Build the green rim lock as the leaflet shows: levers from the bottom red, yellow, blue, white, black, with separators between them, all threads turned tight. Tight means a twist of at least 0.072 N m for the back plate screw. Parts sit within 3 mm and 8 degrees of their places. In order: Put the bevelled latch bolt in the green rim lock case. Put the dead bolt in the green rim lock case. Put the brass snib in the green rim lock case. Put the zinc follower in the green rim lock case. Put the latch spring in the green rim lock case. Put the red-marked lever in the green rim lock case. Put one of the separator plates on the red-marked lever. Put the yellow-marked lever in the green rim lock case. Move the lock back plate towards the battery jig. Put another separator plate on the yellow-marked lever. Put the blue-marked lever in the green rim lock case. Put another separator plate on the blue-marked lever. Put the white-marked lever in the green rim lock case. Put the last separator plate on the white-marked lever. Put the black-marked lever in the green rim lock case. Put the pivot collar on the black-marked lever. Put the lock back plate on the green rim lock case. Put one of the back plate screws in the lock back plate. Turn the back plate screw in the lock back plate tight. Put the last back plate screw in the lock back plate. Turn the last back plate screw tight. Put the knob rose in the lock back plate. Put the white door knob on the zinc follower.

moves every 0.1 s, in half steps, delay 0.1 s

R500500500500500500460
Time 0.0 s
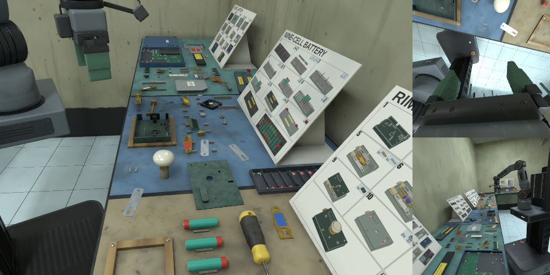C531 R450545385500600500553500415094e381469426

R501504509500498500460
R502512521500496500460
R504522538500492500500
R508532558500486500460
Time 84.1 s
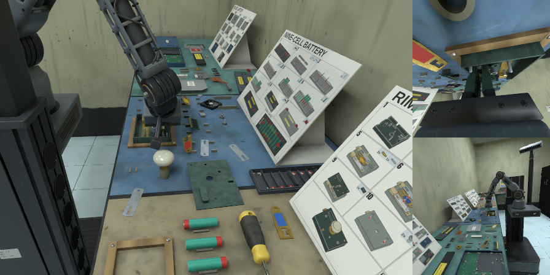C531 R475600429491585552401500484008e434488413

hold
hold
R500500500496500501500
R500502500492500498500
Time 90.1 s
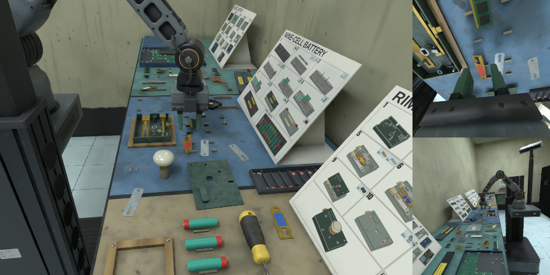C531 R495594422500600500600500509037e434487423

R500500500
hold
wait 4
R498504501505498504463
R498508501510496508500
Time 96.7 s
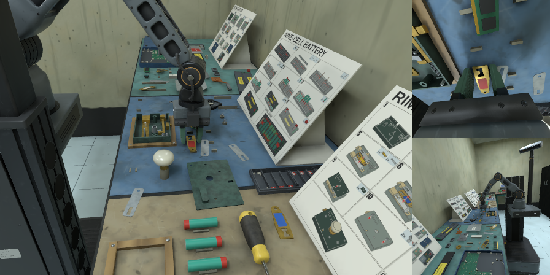C531 R496605422500600500598500517034e440492423

hold
hold
hold
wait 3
R500486500
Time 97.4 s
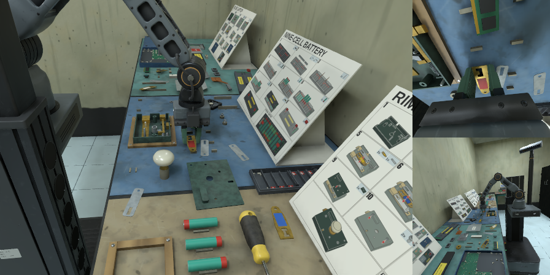C531 R496605422500600500598500517026e440492423

R498472501
R489462505
R473458511
R444464521
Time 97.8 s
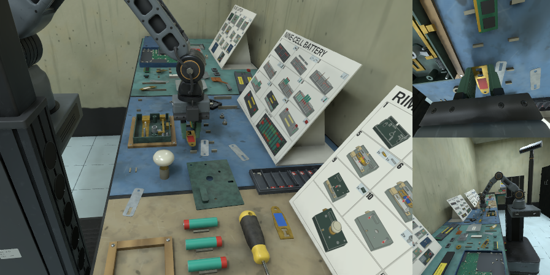C531 R495600422500600500598500517026e436489424

R418476529501502502500
R405488535
R404498534
R417506530500500500500
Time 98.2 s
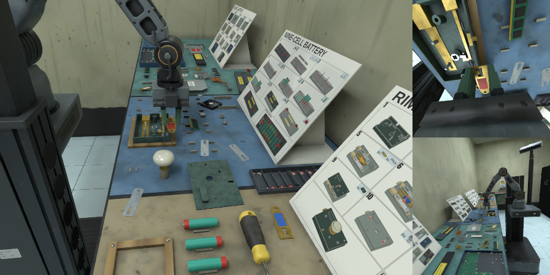C531 R479594428500600500599500516026e424480426

R432510524
R455512516
R477512509
R492508503
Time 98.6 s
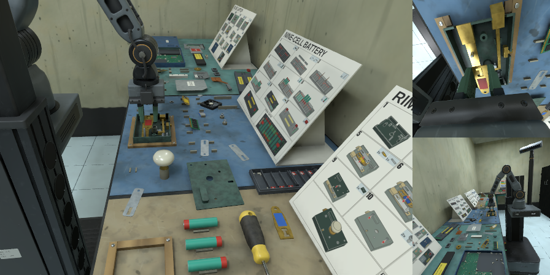C531 R464596433500600500599500516026e417476429

hold
R500500500
hold
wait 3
R496500512
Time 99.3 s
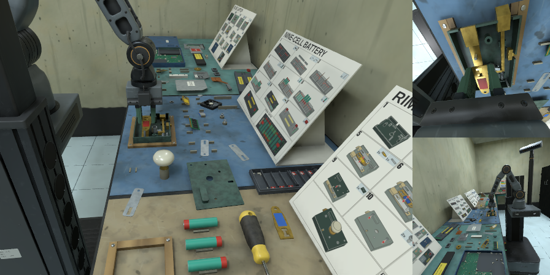C531 R463597434500600500599500516026e417476429

R491500523500502500500
R489500527
R490500524
R494502516
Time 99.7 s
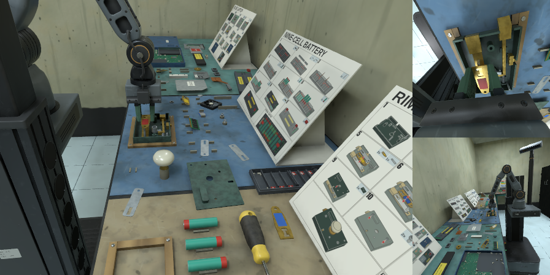C531 R461597438500600500599500516026e417476431

R499504506500502500500
R500506500
R500506500
R500508500
